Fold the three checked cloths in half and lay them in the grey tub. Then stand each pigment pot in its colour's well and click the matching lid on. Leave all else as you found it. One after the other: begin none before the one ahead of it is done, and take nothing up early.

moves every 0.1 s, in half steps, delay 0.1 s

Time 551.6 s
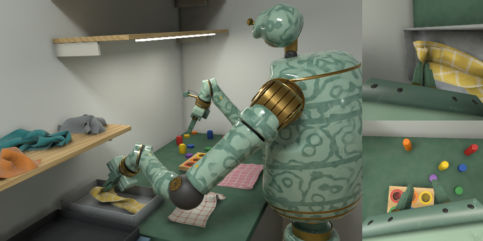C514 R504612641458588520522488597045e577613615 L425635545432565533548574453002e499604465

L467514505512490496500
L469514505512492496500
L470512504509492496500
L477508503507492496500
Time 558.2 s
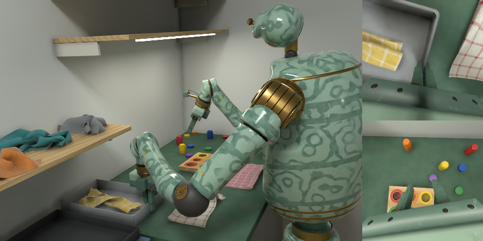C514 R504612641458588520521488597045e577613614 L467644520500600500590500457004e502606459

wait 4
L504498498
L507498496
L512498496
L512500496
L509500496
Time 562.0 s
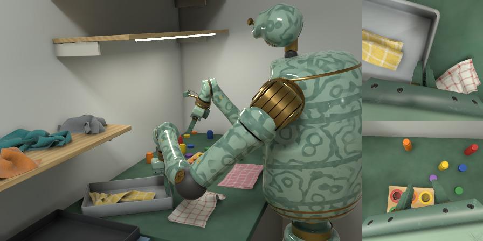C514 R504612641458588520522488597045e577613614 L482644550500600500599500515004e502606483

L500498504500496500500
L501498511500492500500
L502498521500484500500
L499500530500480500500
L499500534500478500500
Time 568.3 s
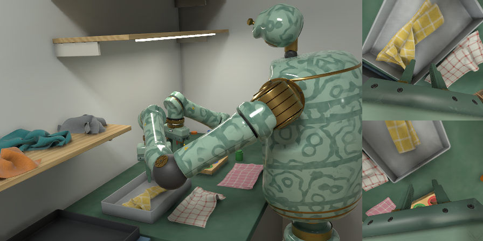C514 R487624585493600503427493568045e554599607 L472626534500600500600500500039e489591468

R482502451498478496500 L488500459500532500503
R484504450499480494500 L488500459500532500500
R484502450500480496500 L486498460500530500500e499490462
R483500453498480496500 L487500462498530501500
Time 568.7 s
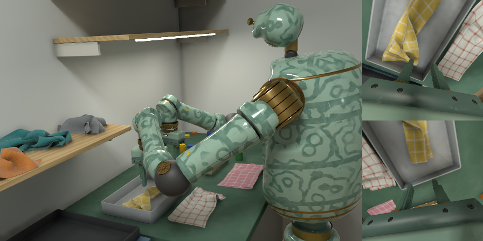C514 R483625574497600501416497555045e548596599 L469626525500600501597500476042e491592460

R485502456498482496500 L489500465500528500503
R490500467498486496500 L493500472500520500500
R495500480499490498500 L495498482500512500500
R498500492 L498498492
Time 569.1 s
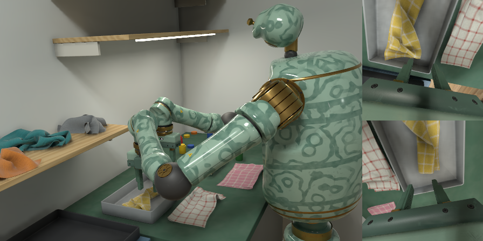C514 R480626565500600500410500544045e544593591 L467626518500600500591500459045e491591454

hold
hold
R496506500500502500500 L500506504498496501500
R487514500500506500496 L498514510499492503497
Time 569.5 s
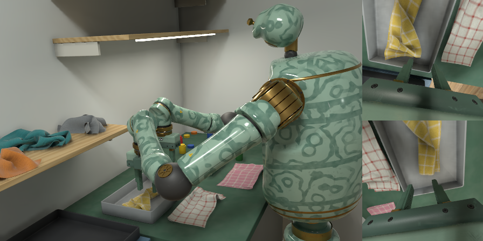C514 R480626565500600500410500543045e544593590 L467626518500600500590500457045e492591453

R476526501500512500500 L496528515502484504500
R469536500499516498500 L496538520503478505500
R464542500499516498500e486482460 L496544524503476505500
R464540500500516500497 L496542524503476505500
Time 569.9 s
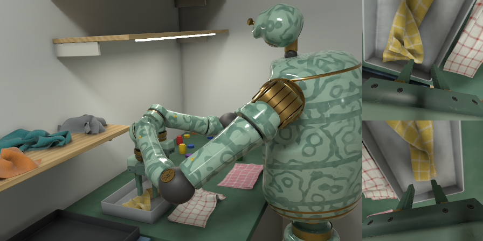C514 R474633564502600499414502551041e542592583 L466633521497600501595503470042e493595456

R473530500501514502500 L498532519502482504500e517526521
R484516499499508503500 L499518512501490502500
R492506502 L500508504501494502500
R498502501
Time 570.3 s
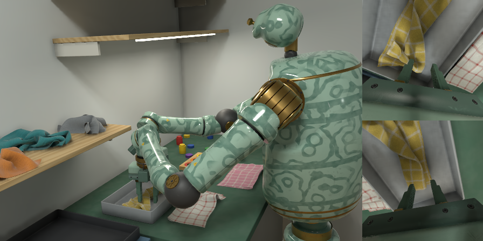C514 R469639564502600498418503558038e539586577 L465639525496600501598504482042e497600460

hold
hold
hold
hold
R502506499500500500497 L502506504498500501497
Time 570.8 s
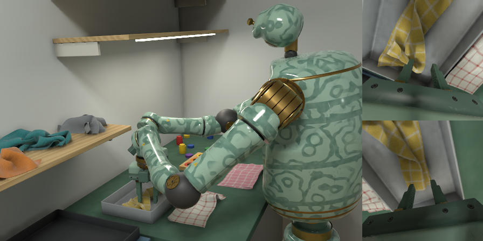C514 R469639565502600498418502558038e539587577 L465639525495600501598505482042e497600460

R504514498500500500496 L502514508498500501496
R505520497 L502520513
R506522499 L502522513
R504520500 L504520507
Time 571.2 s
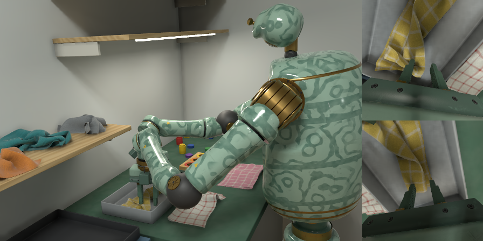C514 R470643564502600498418503558034e540588576 L465643527495600500598505482038e498602462

R502516499 L501516502
R500512500 L500512500
R500510500 L502510499
R500508500 L502508499
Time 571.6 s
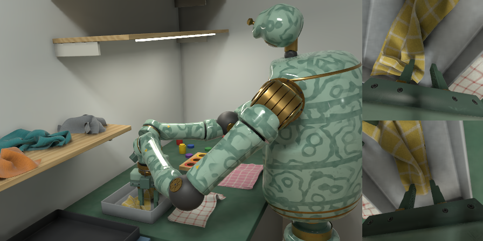C514 R470646564502600498418503558034e540589575 L465646528495600500598505482038e499603463

R500504500 L502508499
R500504500
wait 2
R502504499500500500496 L500506500500500500496
R504504498500500500492 L498504501501500502492
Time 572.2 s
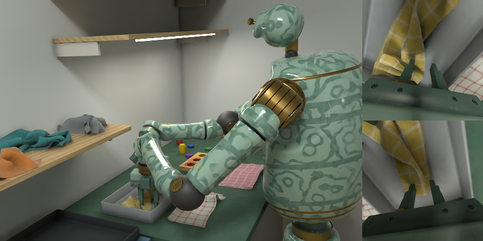C514 R470647564502600498418502558034e540588575 L465646528495600501598505482038e499604463

L496504500
R502504499500500500497 L496502500501500502495
R504504498 L494502501
R505504497500500500497 L494502501501500502496
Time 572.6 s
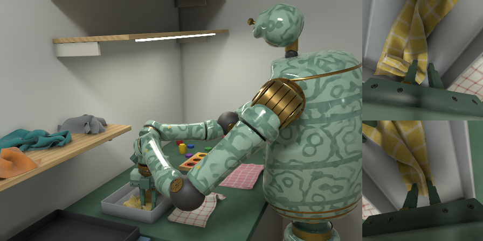C514 R470647564502600498418502558023e541589575 L465646528494600501598507482025e499604463

R506504499 L494502501502500504500
R506504499500500500496 L496502502500500504495
L495504503
R504504498500500500497 L495504503501500502495
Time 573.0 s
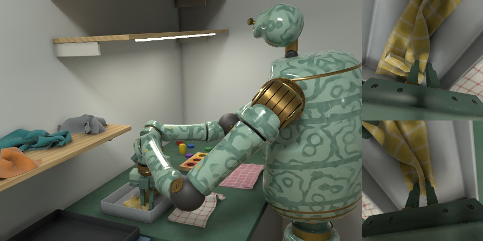C514 R471647563502600498418502558016e542591575 L464646528491600501598509482017e499604463

R505504497 L492504502
R505504497499500498494 L494504501502500504493
R504504496499500498494 L494504501500500504494
R504504496 L496504500499500503495
